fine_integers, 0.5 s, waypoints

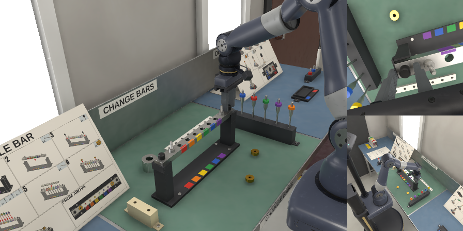R 483 -70 165, 1 0 -100, -1 100 0, 33. Base. Camera -71 863 712, 58 -67 -47, -77 -63 -6
48252,-6969,16497,-184,31346,-56,3255,0,0,0

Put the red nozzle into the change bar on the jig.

48172,-7179,18245,-138,31349,-57,3370,3,1,0
